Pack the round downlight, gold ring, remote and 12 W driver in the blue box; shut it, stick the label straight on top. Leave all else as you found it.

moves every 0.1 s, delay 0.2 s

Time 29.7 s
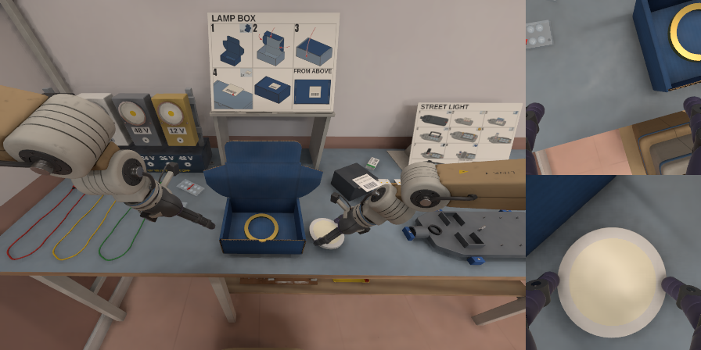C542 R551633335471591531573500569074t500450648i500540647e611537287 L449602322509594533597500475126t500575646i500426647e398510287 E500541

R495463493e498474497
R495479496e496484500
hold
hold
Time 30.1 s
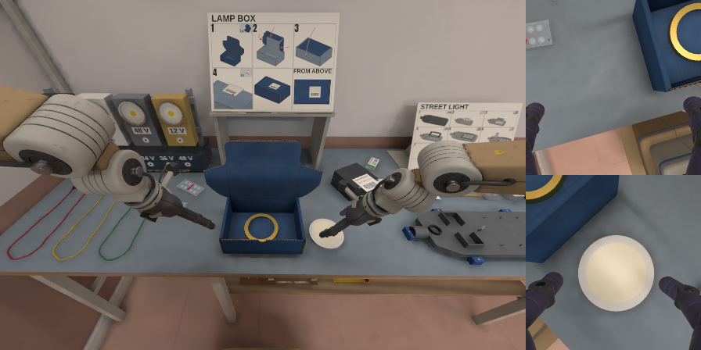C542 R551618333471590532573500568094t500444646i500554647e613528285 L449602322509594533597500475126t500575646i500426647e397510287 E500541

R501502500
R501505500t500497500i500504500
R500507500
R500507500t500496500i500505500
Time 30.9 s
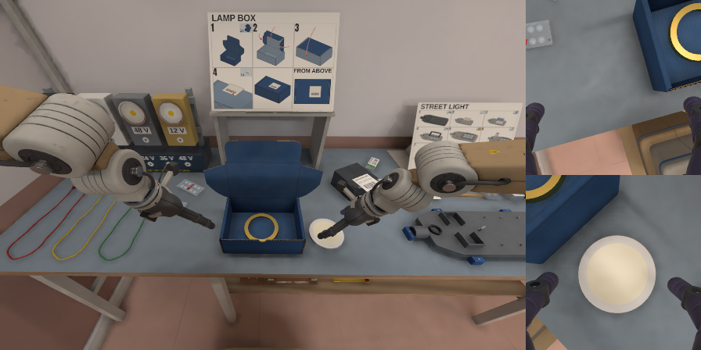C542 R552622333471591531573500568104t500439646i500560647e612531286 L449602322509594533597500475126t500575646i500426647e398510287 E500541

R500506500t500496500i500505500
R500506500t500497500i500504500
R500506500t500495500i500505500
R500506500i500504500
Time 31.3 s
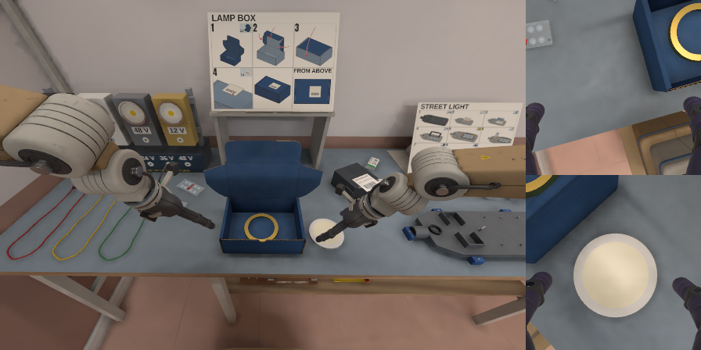C542 R552626334471591531573500569117t500433646i500566647e612533286 L449602322509594533597500475126t500575646i500426647e398510287 E500541

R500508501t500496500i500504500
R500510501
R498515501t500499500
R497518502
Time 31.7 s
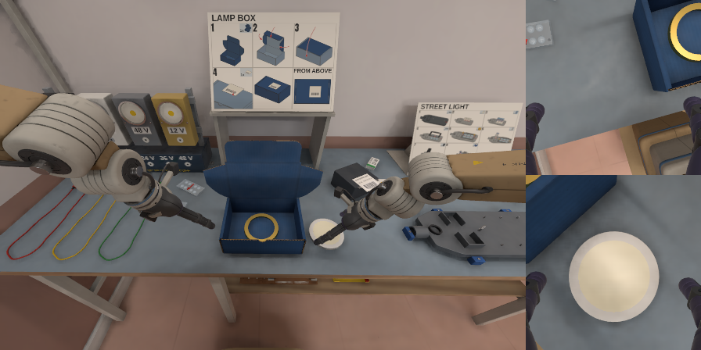C542 R552629335471591531573500569126t500428646i500571646e611535287 L449602322509594533597500475126t500575646i500426647e398510287 E500541

R498512501
hold
hold
hold
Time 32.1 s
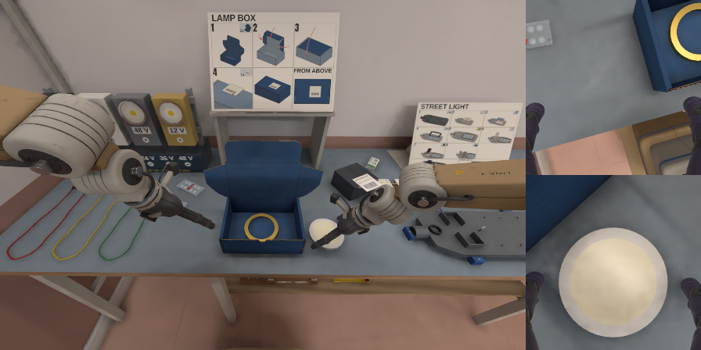C542 R551636336471591530573500569126t500427646i500572646e609540289 L449602322509594533597500475126t500575646i500426647e398510287 E500541

hold
R500501499
R500503499
R500504499
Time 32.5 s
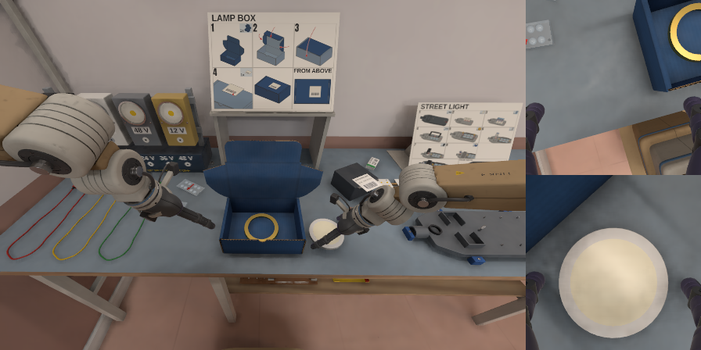C542 R551636336471591531573500569126t500427646i500572646e609540289 L449602322509594533597500475126t500575646i500426647e398510287 E500541

R500505499
R500505499
R500504499
R500498499
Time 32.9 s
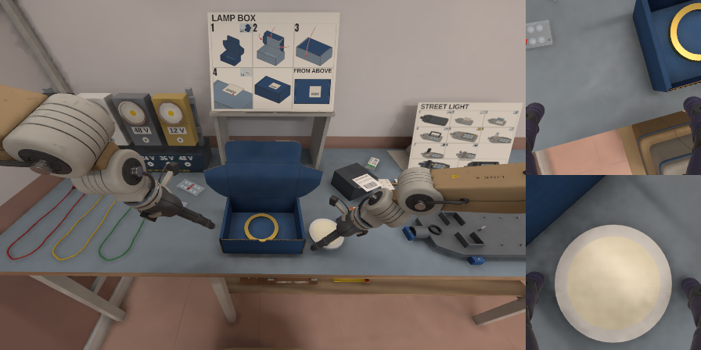C542 R551639336471591531573500569126t500427646i500573646e609542289 L449602322509594533597500475126t500575646i500426647e398510287 E500541

Rt500501500
hold
hold
hold
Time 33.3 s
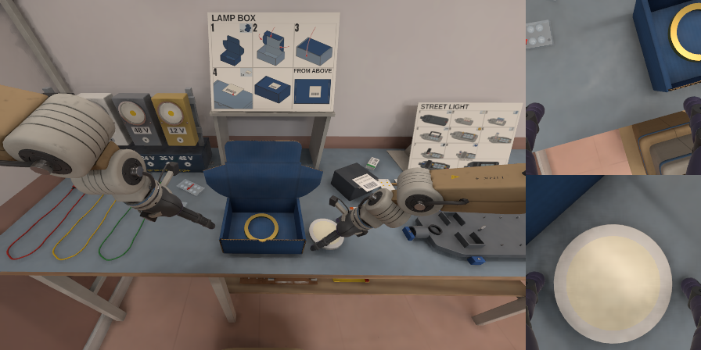C542 R551639336471591531573500569126t500427646i500573646e609542289 L449602322509594533597500475126t500575646i500426647e398510287 E500541

hold
Rt500506500i500494500
Rt500512500i500488500
Rt500512500i500488500
Rt500510500i500488500
Rt500507500i500494500
R500500499t500502501i500498501
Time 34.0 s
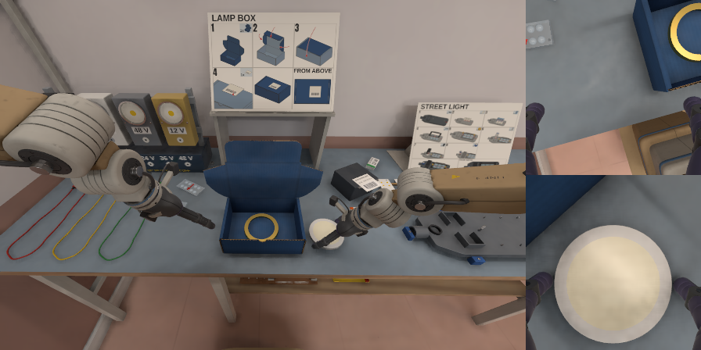C542 R551638336471591531573500569108t500438646i500562646e609541289 L449602322509594533597500475126t500575646i500426647e398510287 E500541

Rt500500502i500491502
Rt500505502i500482502
Rt500510502i500476501
Rt500511502i500478501
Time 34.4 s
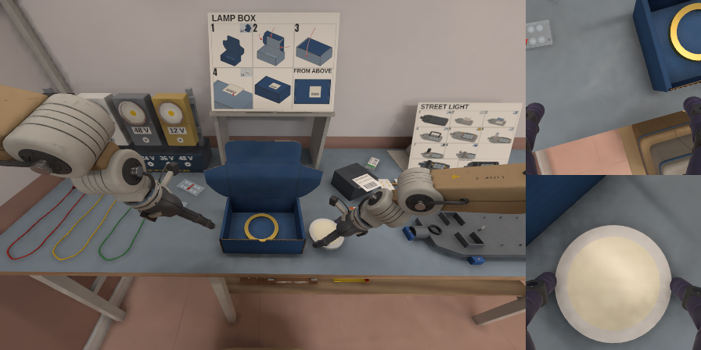C542 R551638336471591531573500569105t500439647i500560647e609541289 L449602322509594533597500475126t500575646i500426647e398510287 E500541

Rt500515501i500476500
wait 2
R499495498
R499488498
R500483499
R501482497
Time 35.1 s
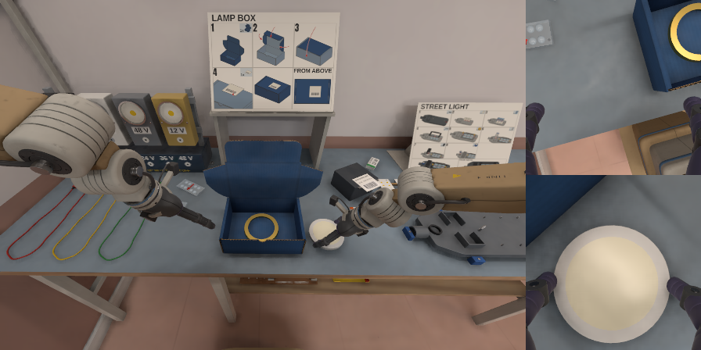C542 R551636336471591531573500569102t500439647i500557647e609540288 L449602322509594533597500475126t500575646i500426647e398510287 E500541

R504474495
R505464492
R496454491500501500500
R485450493500503500500
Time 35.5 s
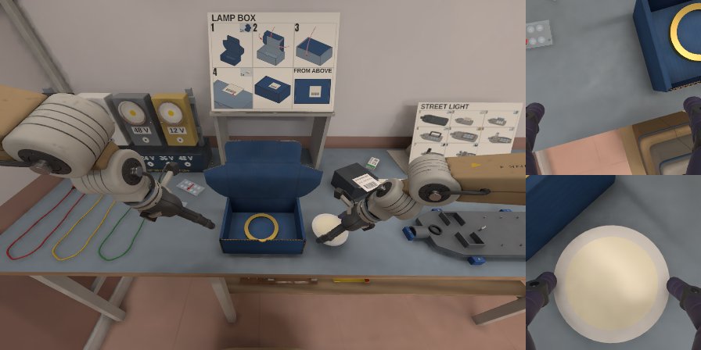C542 R553628334471591531573500569102t500439647i500557647e611536287 L449602322509594533597500475126t500575646i500426647e398510287 E500541

R469453496500505500500
R456461499499506499500e462472517
R449470502499507499500e452476520
R445476502500507500500e447481518
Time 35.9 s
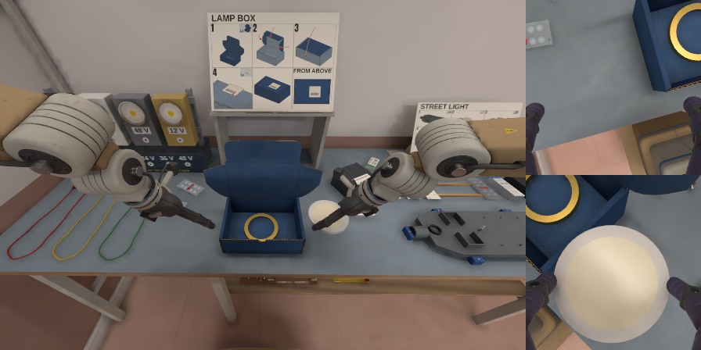C542 R541607333473590533577500564102t500439647i500557647e605522288 L449602322509594533597500475126t500575646i500426647e397510287 E500541

R443487501501507500500
R442496501501508501500
R444507501501508501500
R449514501501507501500
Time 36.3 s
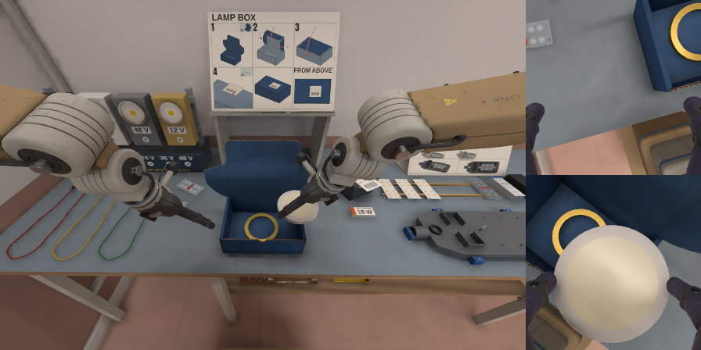C542 R517601334477590536584500555102t500439647i500557647e581516295 L449601322509594533597500475126t500575646i500426647e398510287 E500541

R460514500501505501500
R473511500501504501500
R487506499
hold
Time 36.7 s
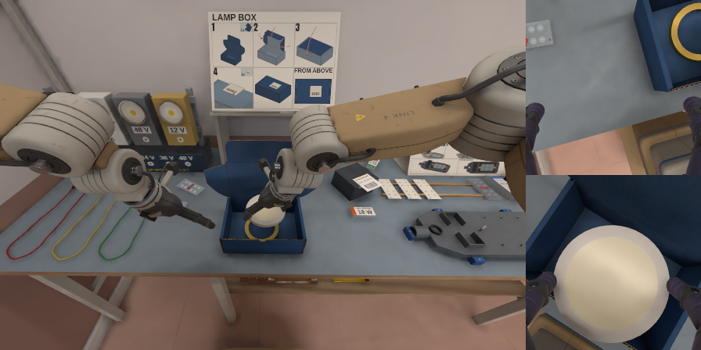C542 R499608335480590538588500547102t500439647i500557647e562522298 L450601322509594533597500475126t500575646i500426647e398510286 E500541

hold
hold
hold
hold
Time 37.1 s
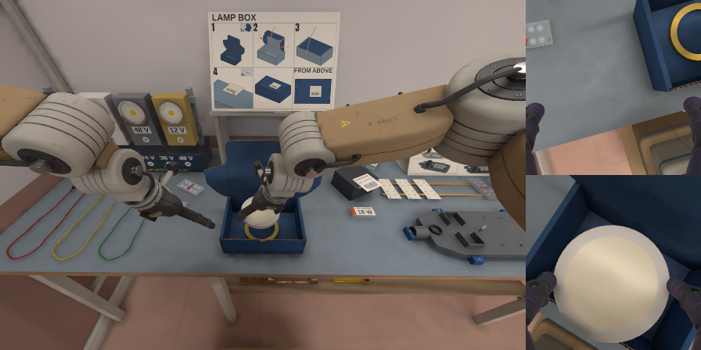C542 R498608335479590539588500547102t500439647i500557647e561522298 L450601322509594533597500475126t500575646i500426647e398510287 E500541

R502499499
hold
R502499500
hold
R501498499
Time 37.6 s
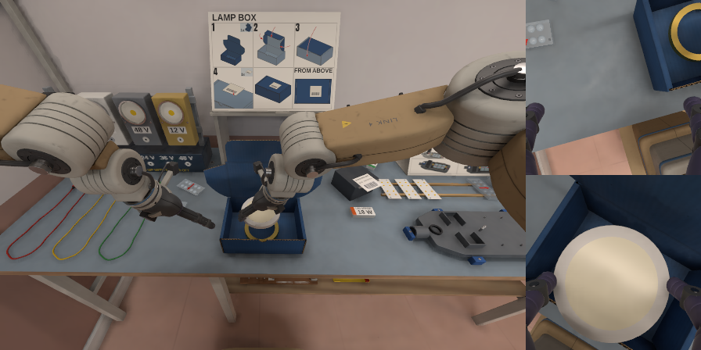C542 R499608335479590539588500547102t500439647i500557647e561522298 L449601322509594533597500475126t500575646i500426647e398510287 E500541

hold
R501502502
R502509508
R502519511
R501530511
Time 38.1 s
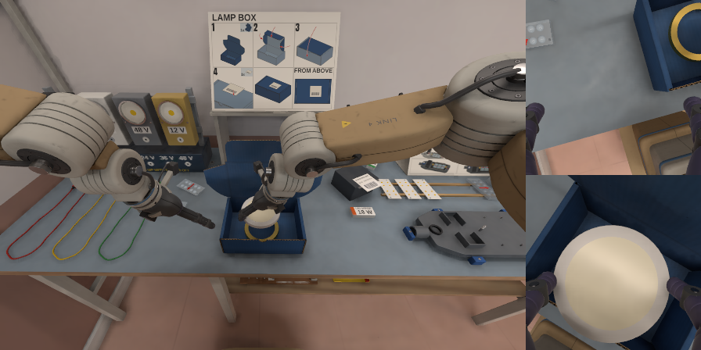C542 R499609336479590539588500547102t500439647i500557647e561523298 L449601322509594533597500475126t500575646i500426647e398510287 E500541

R501536507
R502536502
R501531499
R501523498
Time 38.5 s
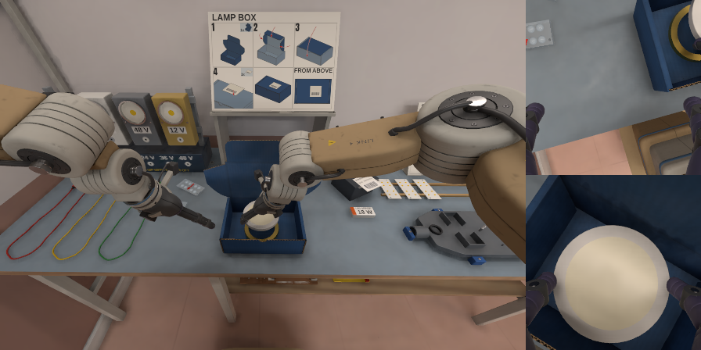C542 R499621340479590538588500547102t500439647i500557647e559532299 L449601322509594533597500475126t500575646i500426647e398510286 E500541

R501517498
R502513499
R501509499
R501503498
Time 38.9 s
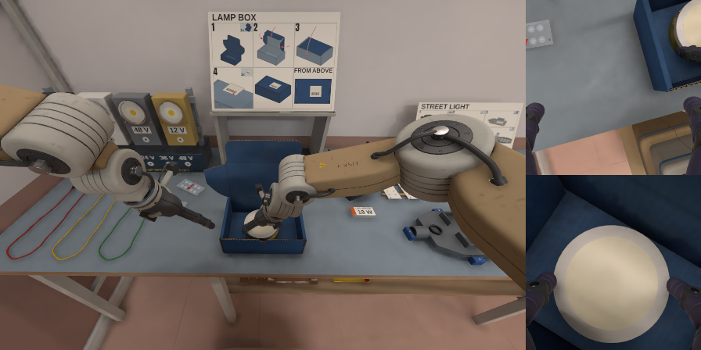C542 R499634340479590538588500547102t500439647i500557647e558541300 L449601322509594533597500475126t500575646i500426647e398510286 E500541

R501500498
hold
hold
R501498499
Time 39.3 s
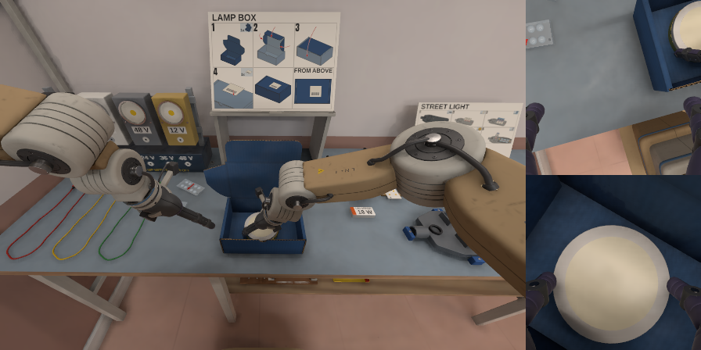C542 R499635340479590539588500547102t500439647i500557646e557542300 L449601322509594533597500475126t500575646i500426647e398510287 E500541

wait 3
R501499499t500509501i500486501
Rt500501500i500498500
Rt500498500i500502500
Rt500496500i500504500
Rt500493500i500509500
Rt500493500i500509500
Rt500497500i500506500
hold
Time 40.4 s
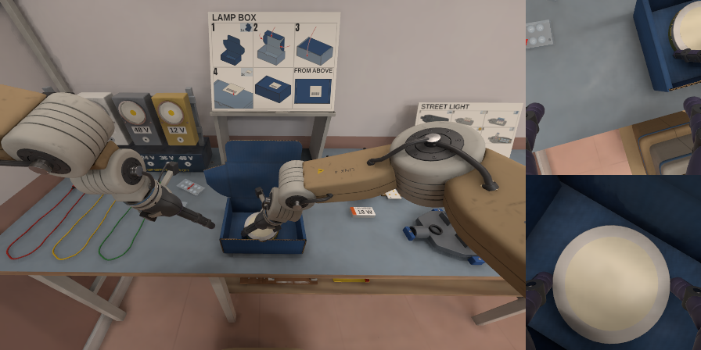C542 R499635340479590539588500547111t500434646i500562646e557542300 L449601322509594533597500475126t500575646i500426647e398510286 E500541

Rt500502500
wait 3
R501487499 L500488500502500500500t500498501i500502501
R501473499 L498475502504499499500t500492503i500512504
R502458498 L496461504505499499500t500496500i500505500
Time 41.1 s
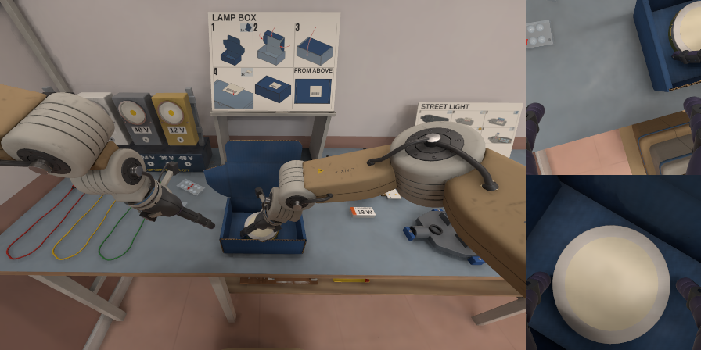C542 R499635340479590539588500547119t500432646i500568646e558540300 L449601322509594533597500475126t500575646i500426647e398509286 E500541

R505450497t500504500i500494500 L494450506507498499500t500490499i500510499
R520454491499503499500 L494444506508498499500t500493498i500506498
R537465485497506499500t500509500i500489500 L494443507508498498500t500491499i500508499e490478474
R548475482496507499500t500510500i500495500 L494443507508498498500t500493499i500510499
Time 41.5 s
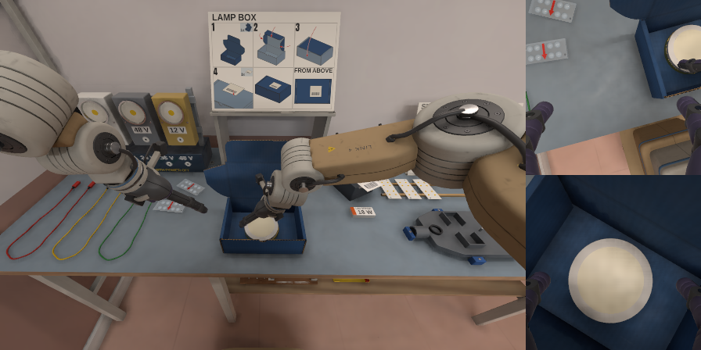C542 R500619340479590539588500547118t500433646i500567646e561531299 L447586324510591541597500477117t500568647i500435648e394503279 E500541

R554480480496507498500i500490500 L494446507508498499500t500493500i500510500
R555483479496507498500t500506499i500488500 L495457505507499499500t500494500i500511500
R554484479496508498500t500505500i500488500 L497470503505499499500t500493500i500512498
R552485479496508498500t500506500i500488500 L499484502t500493500i500511495
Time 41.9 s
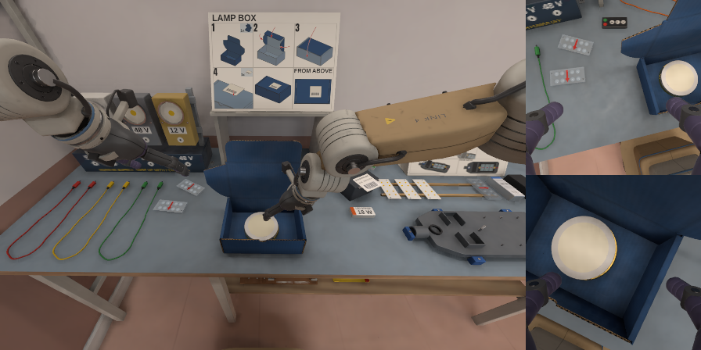C542 R518608333484591537592500539097t500444646i500557646e577520297 L444562328511585552598500479095t500557646i500446647e389495268 E500541

R550485480497507498500t500507500i500488500 L500494500t500493500i500511490
R541488484497506499500t500507500i500495500e531491483 Lt500493498i500506493
R529491488498504499500t500507500i500495500e521492486 Lt500492495i500503494
R515495493498502499500t500508500i500496500 Lt500492492i500501498
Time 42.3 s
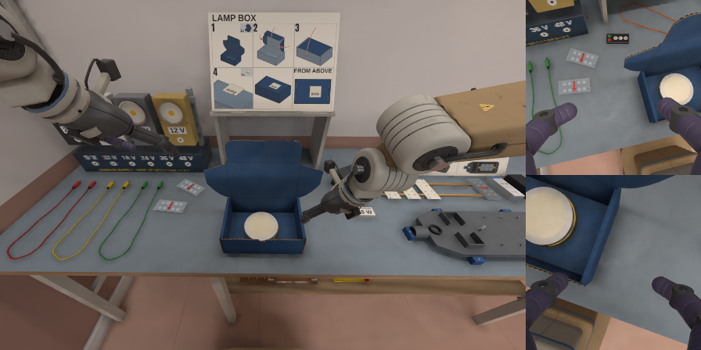C542 R540601325489593535596500528075t500451646i500543646e596515291 L443554330512583555598500480072t500549646i500460642e388493265 E500541

R505498497499501499500t500508500 Lt500493496i500503499
R501499499t500500499i500494500 Lt500493501i500510498
Rt500504499i500488498 Lt500499499i500499500
Rt500502500i500497500 Lt500499499i500502499 B500500499
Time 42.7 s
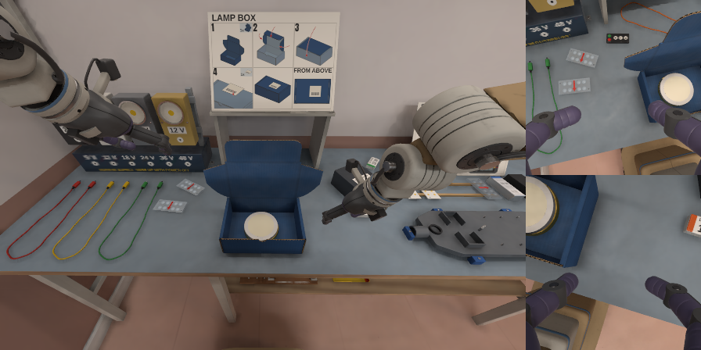C542 R548599322491594533597500525061t500460646i500537646e602513287 L443554330511583555598500480058t500539639i500464637e388493265 E500541

Ri500503500 Lt500503498i500495501 B503497492
Lt500501496 B509492480
Lt500500497 B516487466
B521482453
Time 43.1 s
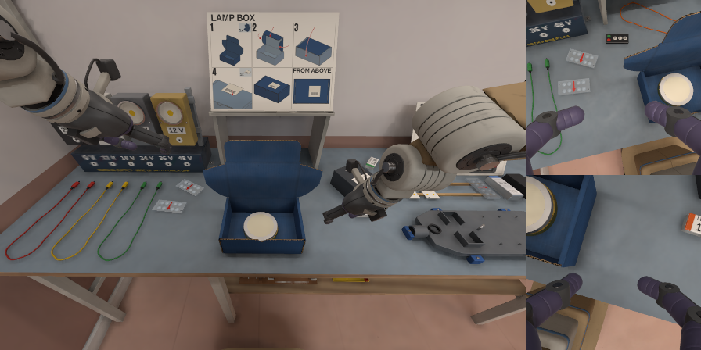C541 R548599322492594534597500524052t500463646i500532646e602513287 L443554330512582555598500480053t500537639i500467636e389493266 E500541

B526477442
B529474434
B532472427
B532472427
